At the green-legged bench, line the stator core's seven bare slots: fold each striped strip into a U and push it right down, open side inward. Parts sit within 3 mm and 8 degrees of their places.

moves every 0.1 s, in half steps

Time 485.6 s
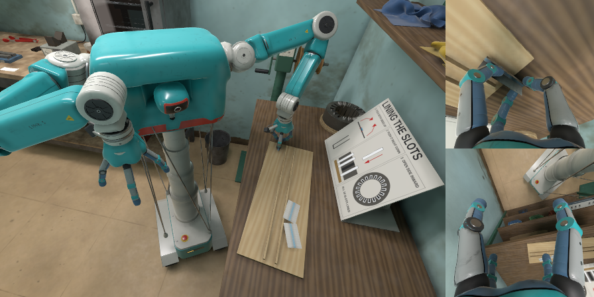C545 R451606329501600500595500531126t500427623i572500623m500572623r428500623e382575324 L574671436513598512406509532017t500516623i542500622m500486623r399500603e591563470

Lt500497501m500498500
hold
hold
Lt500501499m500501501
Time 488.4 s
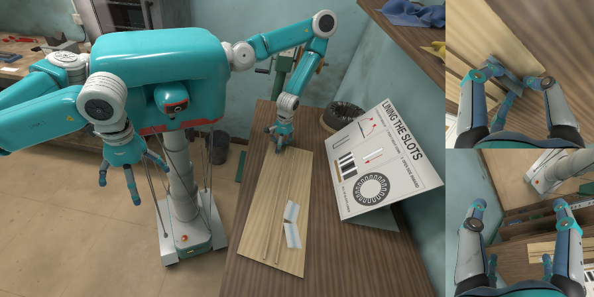C545 R451606329500600500595500531126t500427623i572500623m500572623r428500623e382575324 L572671429509600499405509531019t500516623i541500622m500484623r399500603e591562470

Lt500498500i507500501
Lt500497499i511500500m500502500
Lt500497499i511500500
Lt500497499i511500499m500503499
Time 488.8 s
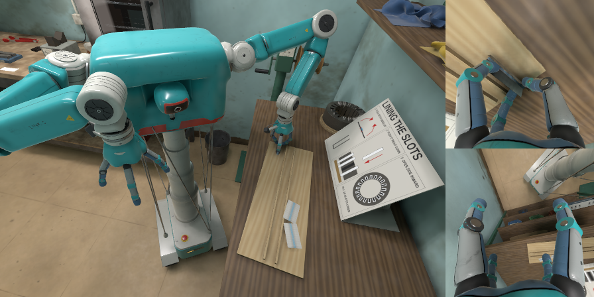C545 R451606329500600500595500531126t500427623i572500623m500572623r428500623e382575324 L572671429509600499405509531015t500514623i552500623m500485624r399500603e591562470

Li511500499
Lt500499500i511500498
Lt500502501i511500498m500501499
Lt500504501i511500497m500500499
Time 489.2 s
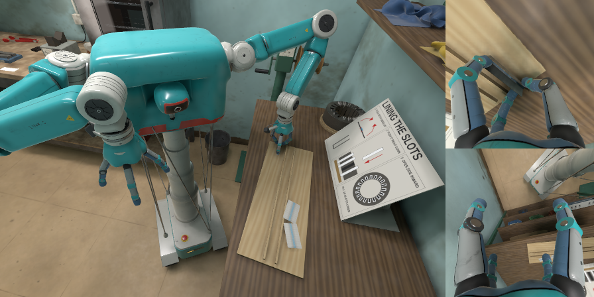C545 R451606329500600500595500531126t500427623i572500623m500572623r428500623e382575324 L572671429509600499405509531014t500514623i563500621m500486623r399500603e591562470

Lt500505501i511500497m500499499
Lt500501500i511500496m500498500
Lt500499499i510500496
Lt500498499i509500496m500500501
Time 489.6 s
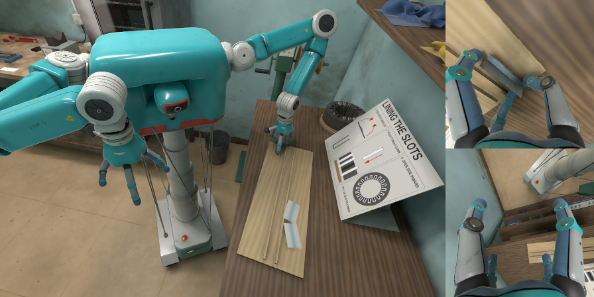C545 R451606329500600500595500531126t500427623i572500623m500572623r428500623e382575324 L572671429509600499405509531019t500517623i577500617m500484623r399500603e591562470

hold
Lt500499500i505500498
hold
Lt500498500i503500499
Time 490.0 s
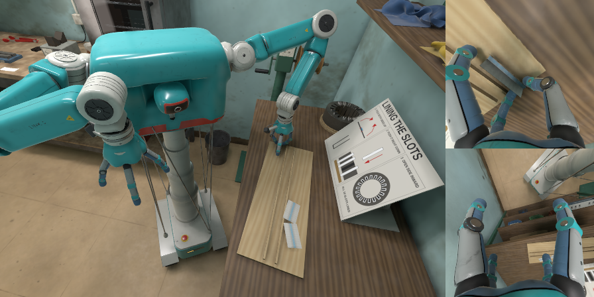C545 R451606329500600500595500531126t500427623i572500623m500572623r428500623e382575324 L572671429509600499405509531018t500516623i582500615m500484624r399500603e591562470

Li503500499
Lt500497500i503500499m500502499
Lt500497499i503500499
Lt500498499i503500499m500503498
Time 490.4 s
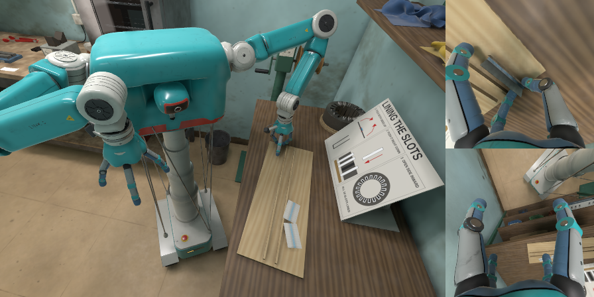C545 R451606329500600500595500531126t500427623i572500623m500572623r428500623e382575324 L572671429509600499405509531015t500513623i586500613m500485623r399500603e591562470

Lt500500499i503500499
Lt500502499i503500498
Lt500504500i504500498m500501500
Lt500499501i502500499m500505500
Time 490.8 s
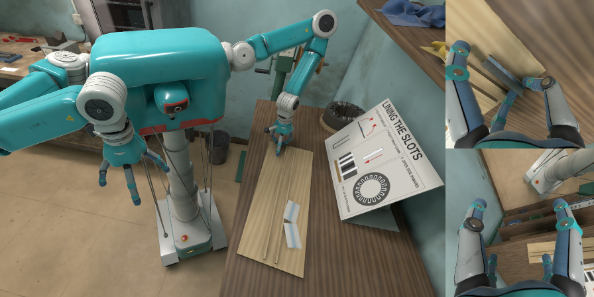C545 R451606329500600500595500531126t500427623i572500623m500572623r428500623e382575324 L572671429509600499405509531016t500516623i590500612m500487622r399500603e591562470

Lt500497501i503500498
Lt500494500i503500498
Lt500493499m500505500
Lt500492499i503500498
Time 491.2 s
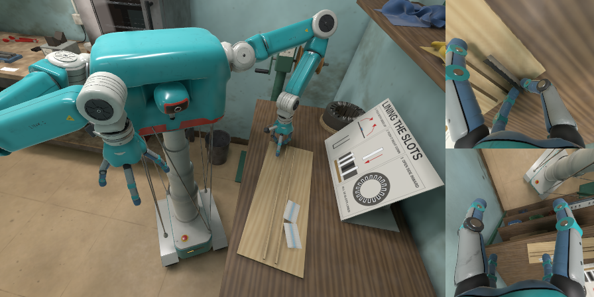C545 R451606329500600500595500531126t500427623i572500623m500572623r428500623e382575324 L572671429509600499405509531006t500510623i592500610m500491623r399500603e591562470

Lt500494499i503500498m500505500
Lt500498499i503500498
Lt500504499i503500498m500504499
Lt500505498i503500498
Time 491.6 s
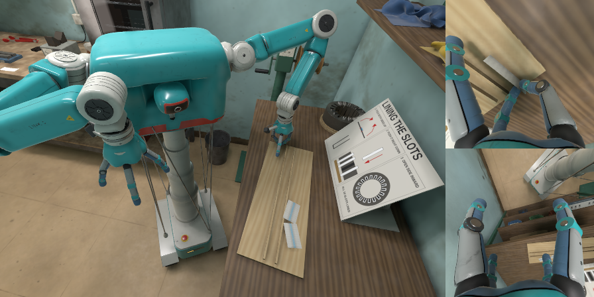C545 R451606329500600500595500531126t500427623i572500623m500572623r428500623e382575324 L572671429509600499405509531002t500509622i596500608m500494624r399500603e591562470

Lt500505498i503500498m500501498
Lt500506499m500496500
Lt500505501
Lt500501503m500496501
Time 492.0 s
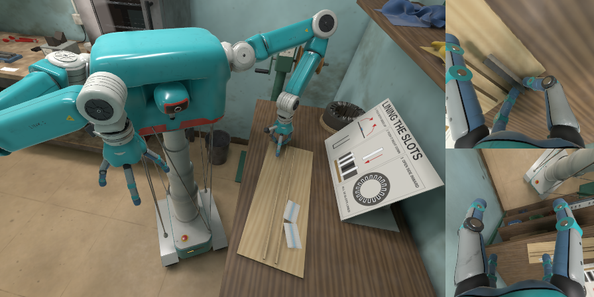C545 R451606329500600500595500531126t500427623i572500623m500572623r428500623e382575324 L572671429509600499405509531012t500516622i599500606m500491623r399500603e591562470

Lt500497502i500500499m500499500
Li501500499m500501500
Lt500497500i500500499
Lt500496499m500503499
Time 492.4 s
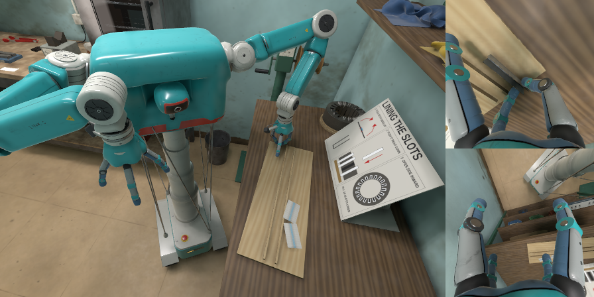C545 R451606329500600500595500531126t500427623i572500623m500572623r428500623e382575324 L572671429509600499405509531009t500513624i598500606m500490624r399500603e591562470

Lt500495499i499500501m500505499
Lt500495498m500506498
hold
Lt500499498
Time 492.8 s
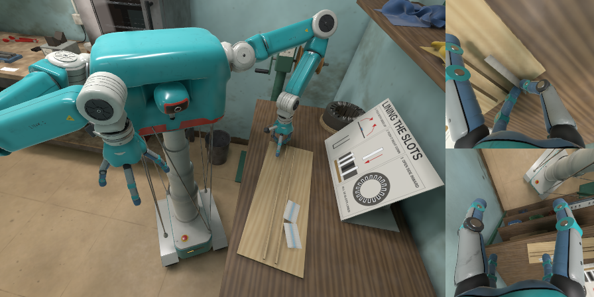C545 R451606329500600500595500531126t500427623i572500623m500572623r428500623e382575324 L572671429509600499405509531001t500509622i598500606m500494623r399500603e591562470

Lt500500499m500500499
Lt500501501m500498500
Lt500502502m500495500
Lt500502503m500495501
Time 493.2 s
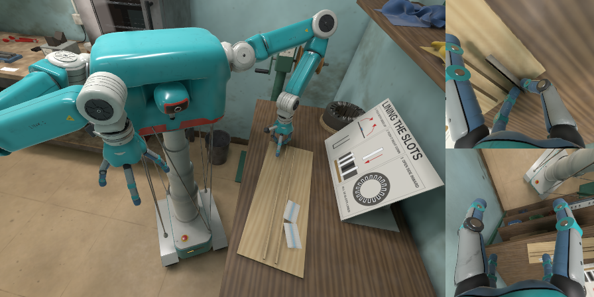C545 R451606329500600500595500531126t500427623i572500623m500572623r428500623e382575324 L572671429509600499405509531007t500511624i598500606m500491623r399500603e591562470

Lm500497500
Lt500499500m500501500
hold
Lt500498498m500503500
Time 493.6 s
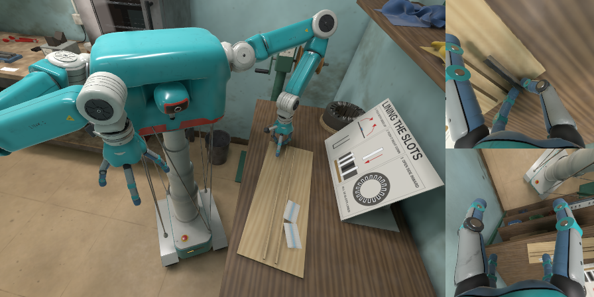C545 R451606329500600500595500531126t500427623i572500623m500572623r428500623e382575324 L572671429509600499405509531008t500511624i598500606m500490623r399500603e591562470

Lt500498497m500505500
Lt500497496
Lm500505499
Lt500499499
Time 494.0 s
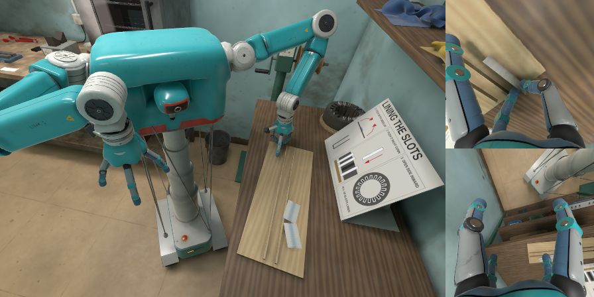C545 R451606329500600500595500531126t500427623i572500623m500572623r428500623e382575324 L572671429509600499405509531002t500508621i598500606m500493624r399500603e591562470

Lt500501502m500501498
Lt500501503m500497500
L499490502500500503500t500500503m500495501
L502480501498500506500t500500503m500496501
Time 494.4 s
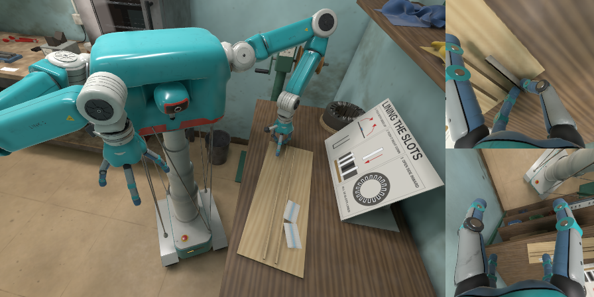C545 R451606329500600500595500531126t500427623i572500623m500572623r428500623e382575324 L572670429508600499405508531006t500510624i598500606m500491624r399500603e590561470

L507466504501500508500t500500501m500499500
L512452507506500508500t500500499m500501500
L523444514512500505500t500500498e472460531
L532440518513500503500
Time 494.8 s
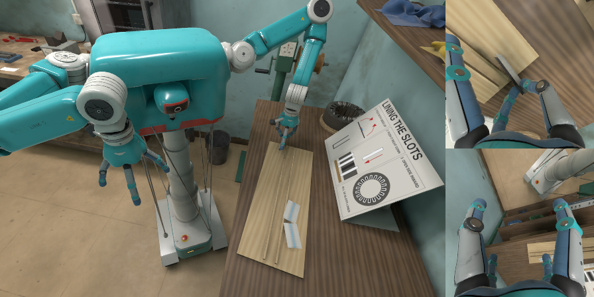C545 R451607329500600500595500531126t500427623i572500623m500572623r428500623e382575324 L576660432503600504405501531007t500510624i598500606m500490624r399500603e585553475

L538446524509500502500
L542456527506500499500m500501499
L530474520
L512490507
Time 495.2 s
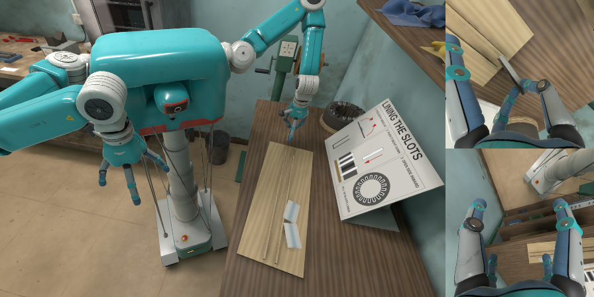C545 R451606329501600500595500531126t500427623i572500623m500572623r428500623e382575324 L583652436503600508405500531006t500510624i598500606m500491623r399500603e579546481

Lm500501500
hold
hold
hold
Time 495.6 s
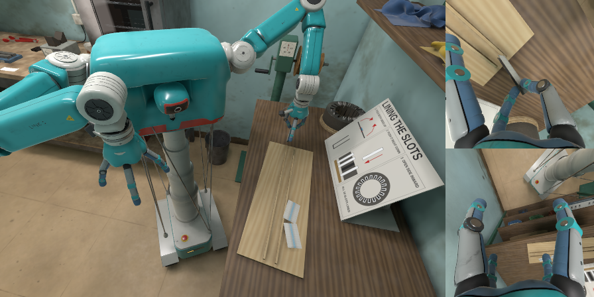C545 R451606329500600500595500531126t500427623i572500623m500572623r428500623e382575324 L583652436503600508405500531006t500510624i598500606m500491624r399500603e579546481

hold
L515488520503484500500
L531478541503466500500
L542476559503452500500
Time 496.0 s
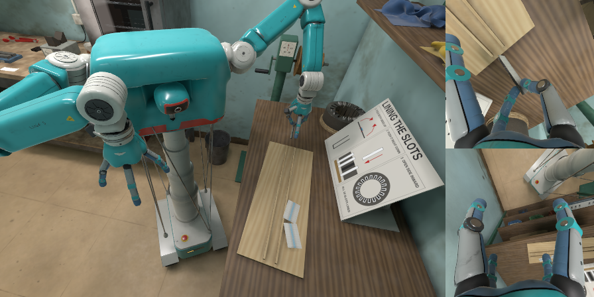C545 R451606329500600500595500531126t500427623i572500623m500572623r428500623e382575324 L587649441501600510401500515006t500510624i598500606m500491624r399500603e576543483

L549478567506446499500e470480524
L555482569506444499500e476486522
L556486570504444501500e482490516
L556490573504444501500e490496509
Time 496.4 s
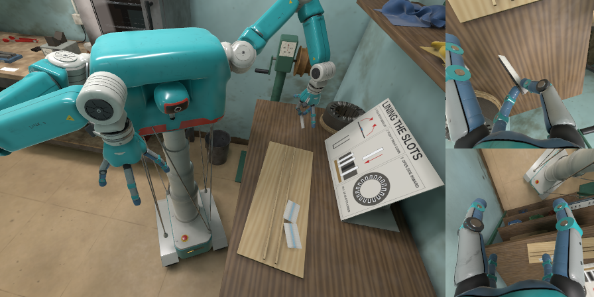C545 R451606329501600500595500531126t500427623i572500623m500572623r428500623e382575324 L597647455497599512402499478006t500510624i598500606m500491624r399500603e570540487

L555492574506444499500
L554494573506442499500
L554496573506442502500
L556498573505444504500
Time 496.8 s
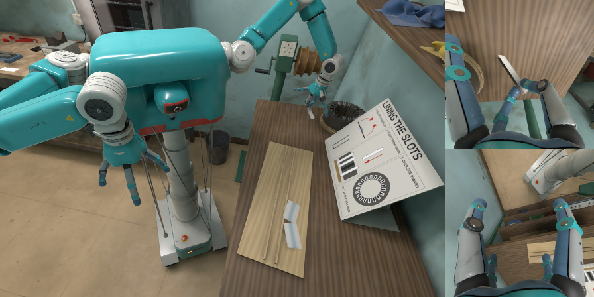C545 R451606329501600500595500531126t500427623i572500623m500572623r428500623e382575324 L610645472489599513424500435006t500510624i598500606m500491624r399500603e570540488

L555498572503446503500
L550502568504448501500
L545504561504452501500
L537508549502462501500
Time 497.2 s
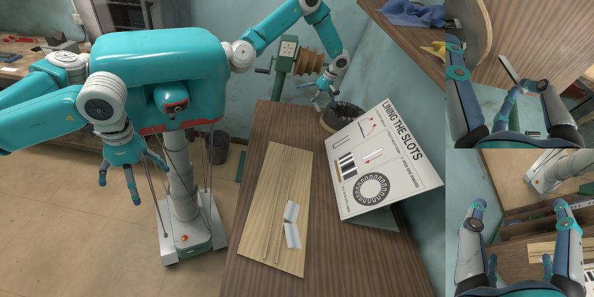C545 R451606329501600500595500531126t500427623i572500623m500572623r428500623e382575324 L621646486483598509453500412006t500510624i598500606m500491624r399500603e575545487

L531510538502470501500
L527508517502484501500
L526502500
L521494494498500496500
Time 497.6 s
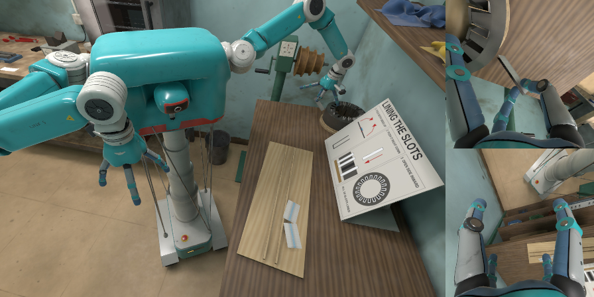C545 R451606329501600500595500531126t500427623i572500623m500572623r428500623e382575324 L627648488481598507462500407006t500510624i598500606m500491624r399500603e580550484

L516486493496500492500
L514482496496500489500
L514482496496500489500
L516484493498500490500
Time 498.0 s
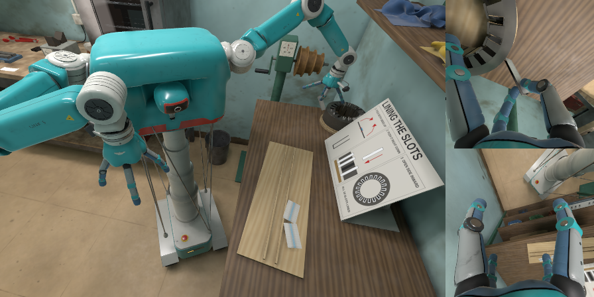C545 R451606329500600500595500531126t500427623i572500623m500572623r428500623e382575324 L630645487489599504463500407006t500510624i598500606m500491624r399500603e578548485

L516488493496500492500
L516490493495500491500
L518490494496500489500
L519490493496500489500
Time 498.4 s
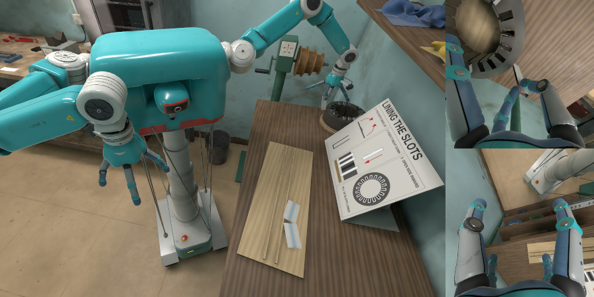C545 R451606329500600500595500531126t500427623i572500623m500572623r428500623e382575324 L634643485496600502463500407006t500510624i598500606m500491624r399500603e577548486

L519492493496500492500
L519494493496500492500
L518494494496500492500
L513488497498500493500e494502511
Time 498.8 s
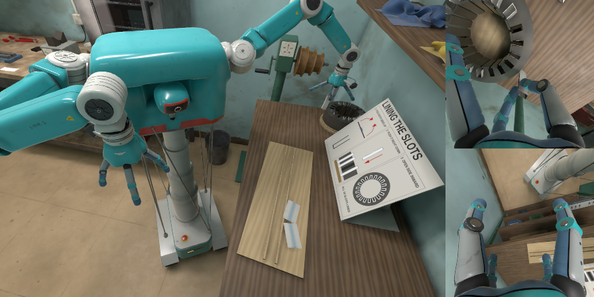C545 R451606329500600500595500531126t500427623i572500623m500572623r428500623e382575324 L638642483502600499463500407006t500510624i598500606m500491624r399500603e577548486

L503478500e490496512
L499468502
L502462501500500503500
L513470497504500511500
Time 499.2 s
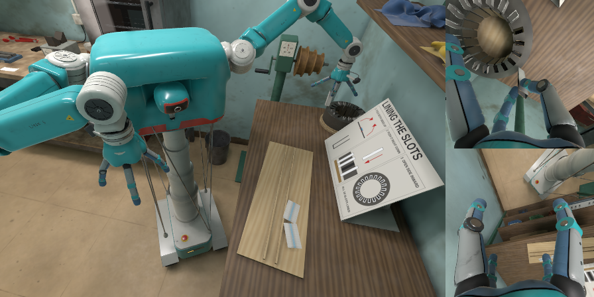C545 R451606329501600500595500531126t500427623i572500623m500572623r428500623e382575324 L639635484501600500463500407006t500510624i598500606m500491624r399500603e575546488

L525482492509500520500
L537498487510500526500
L541508485511500527500
L538510485512500526500
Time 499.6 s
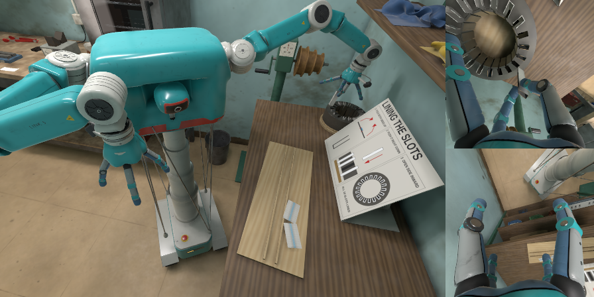C545 R451606329501600500595500531126t500427623i572500623m500572623r428500623e382575324 L646635481482598507463500407006t500510624i598500606m500491624r399500603e586556478

L534508487511500522500
L522504492505500512500
hold
L500496503
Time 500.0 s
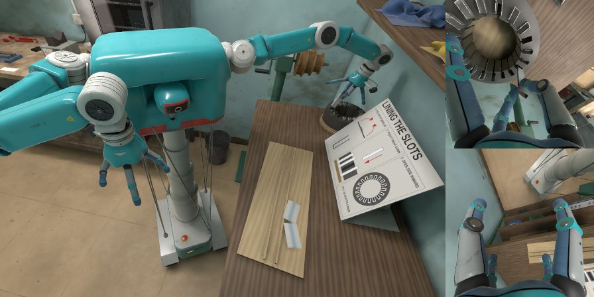C545 R451606329500600500595500531126t500427623i572500623m500572623r428500623e382575324 L649637479474596510463500407006t500510624i598500606m500491624r399500603e593568467

hold
hold
hold
hold
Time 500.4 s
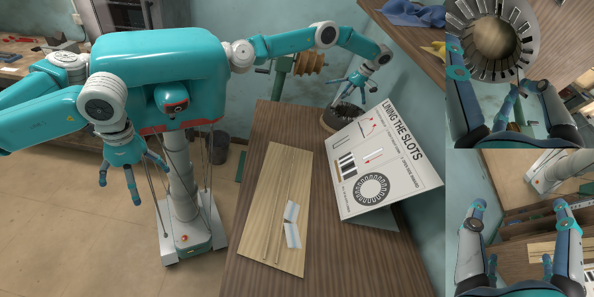C545 R451606329500600500595500531126t500427623i572500623m500572623r428500623e382575324 L649637479474596510463500407006t500510624i598500606m500491624r399500603e593568467

hold
hold
hold
L500504500503498500500
L498510499506496499500
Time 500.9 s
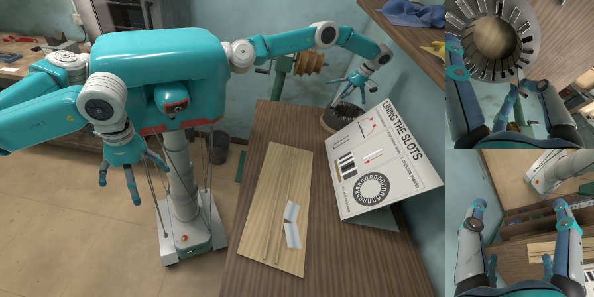C545 R451606329500600500595500531126t500427623i572500623m500572623r428500623e382575324 L649637479475596511463501407006t500510624i598500606m500491624r399500603e593568467

L497510500504496501500
L499508502
L502504504503494500500
L506500502503488500500
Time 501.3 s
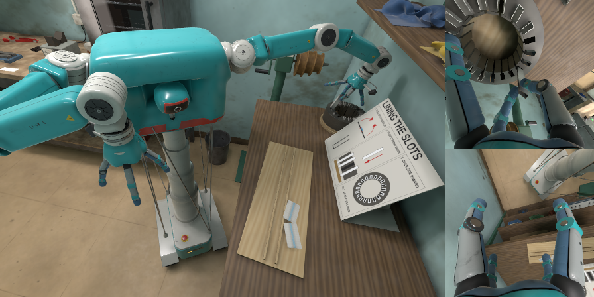C545 R451606329500600500595500531126t500427623i572500623m500572623r428500623e382575324 L649639479474596512466503406006t500510624i598500606m500491624r399500603e594569466

L507498501
L506500499
hold
hold
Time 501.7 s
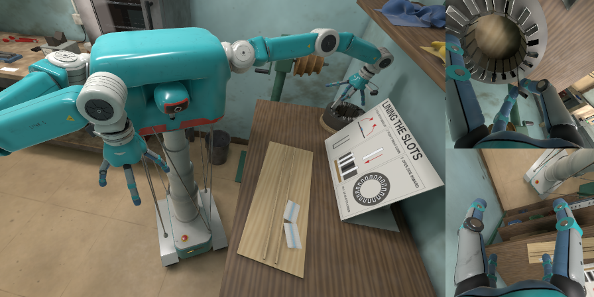C545 R451606329500600500595500531126t500427623i572500623m500572623r428500623e382575324 L651639479473596512470504405006t500510624i598500606m500491624r399500603e594573464

hold
hold
L502500501
L501500498
L500502500500502497500
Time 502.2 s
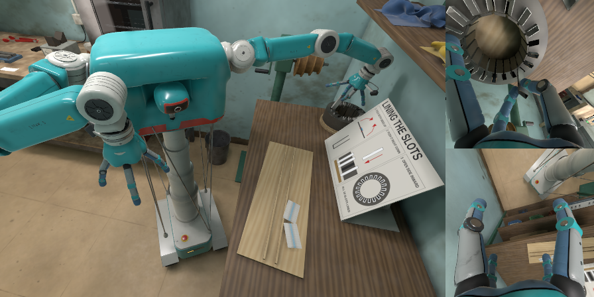C545 R451606329500600500595500531126t500427623i572500623m500572623r428500623e382575324 L651640479473596512470504405006t500510624i598500606m500491624r399500603e595573464

L499502502
L495502503497500495500
L493504502496500492500
hold
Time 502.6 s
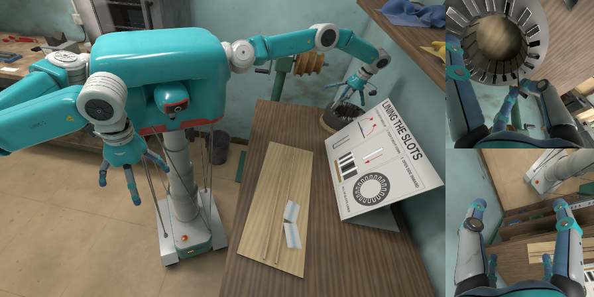C545 R451606329500600500595500531126t500427623i572500623m500572623r428500623e382575324 L650641479477597511469503405006t500510624i598500606m500491624r399500603e593568467

hold
hold
hold
L499498502
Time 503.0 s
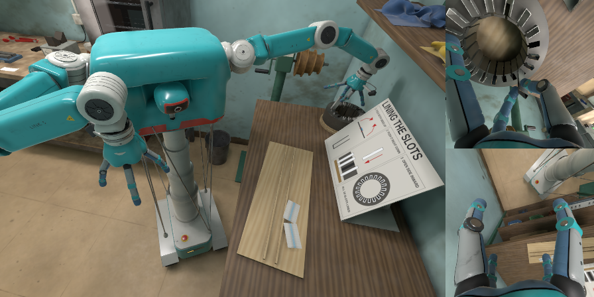C545 R451606329500600500595500531126t500427623i572500623m500572623r428500623e382575324 L650641479478597511469504405006t500510624i598500606m500491624r399500603e593568467

hold
hold
hold
L499498502
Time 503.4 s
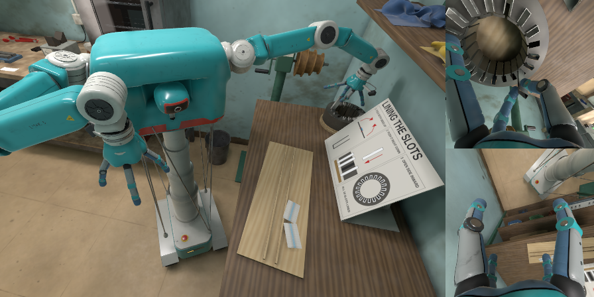C545 R451606329500600500595500531126t500427623i572500623m500572623r428500623e382575324 L650641479478597511469504405006t500510624i598500606m500491624r399500603e593568467

L497498503498500499500
L495500503497500495500
L491504505496500489500
L489508504495500488500
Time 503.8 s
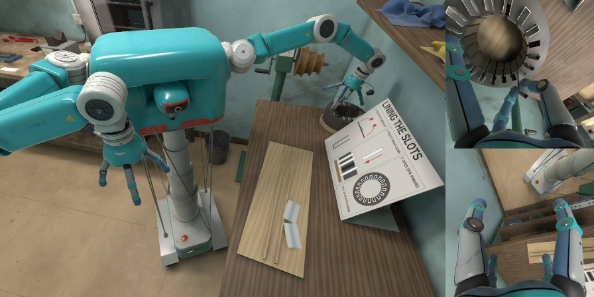C545 R451606329500600500595500531126t500427623i572500623m500572623r428500623e382575324 L649642480483598509469503405006t500510624i598500606m500491624r399500603e591564470

L491510505495500488500
L492514504495500491500
L493516502496500492500
L495518503498500493500
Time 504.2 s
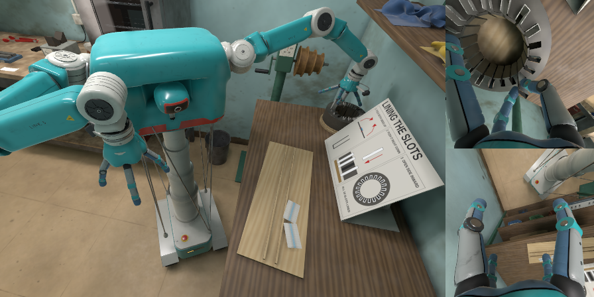C545 R451606329500600500595500531126t500427623i572500623m500572623r428500623e382575324 L648645480489599506470502405006t500510624i598500606m500491624r399500603e588560474

L495518503498500496500
L497516503
L499512502
L500506500
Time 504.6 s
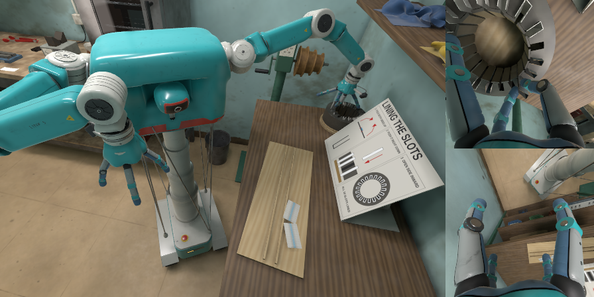C545 R451606329500600500595500531126t500427623i572500623m500572623r428500623e382575324 L647649480491599505470502405006t500510623i598500606m500491624r399500603e589560474

hold
hold
Lt500499500i499500501m500499500r503500503
Lt500504500i498500502m500495500r505500505
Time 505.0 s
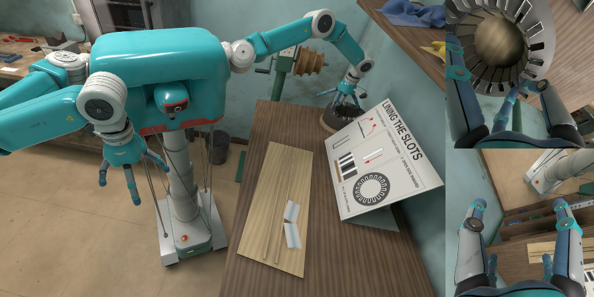C545 R451606329500600500595500531126t500427623i572500623m500572623r428500623e382575324 L647649480491599505470502405006t500510623i598500607m500491624r400500605e589560474

hold
hold
hold
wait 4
L500492500
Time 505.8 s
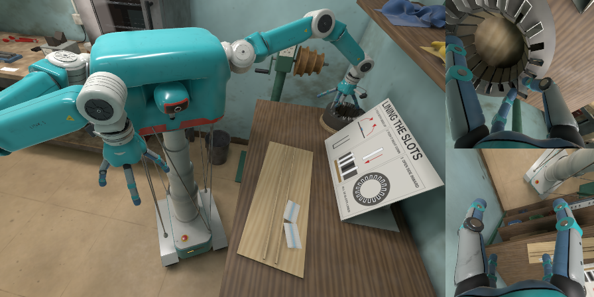C545 R451606329500600500595500531126t500427623i572500623m500572623r428500623e382575324 L647649480491599505470502405014t500514623i596500608m500486624r403500608e589560474

L500482500
L499476502
L497476500
L496480505505504497500
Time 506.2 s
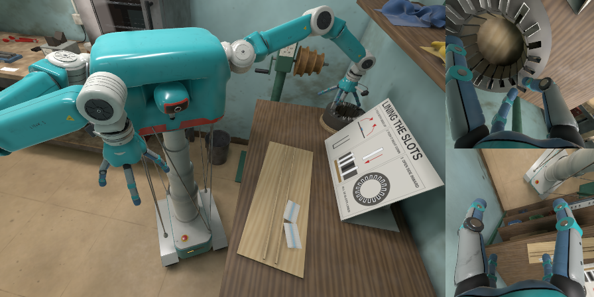C545 R451606329500600500595500531126t500427623i572500623m500572623r428500623e382575324 L647645480491599505470502405014t500514623i596500608m500486624r403500608e588558475

L495486512514508496500
L492488516521512497500
L490488518524512496500
L494496513518510497500
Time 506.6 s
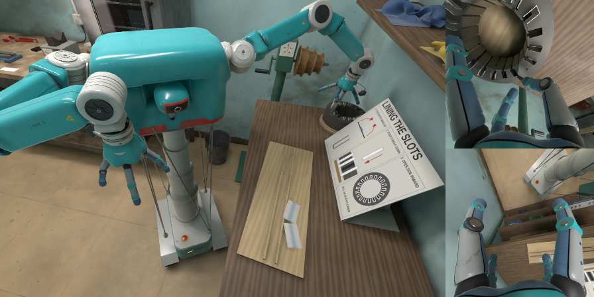C545 R451606329500600500595500531126t500427623i572500623m500572623r428500623e382575324 L646643483495598519463516408014t500514623i596500608m500486624r403500608e585555478

L498508506
L499520502
L500524503
L500524503
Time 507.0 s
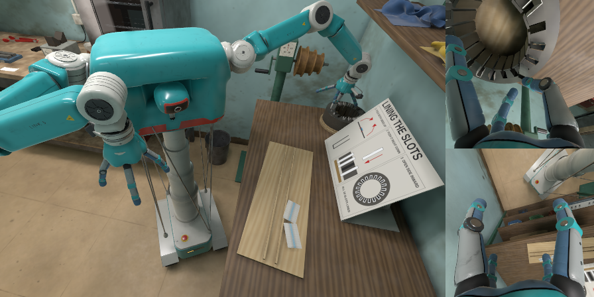C545 R451606329500600500595500531126t500427623i572500623m500572623r428500623e382575324 L646647484496597523461520410014t500514623i596500608m500486624r403500608e586556476

L499526502
L497524500
L500516500
L499510502
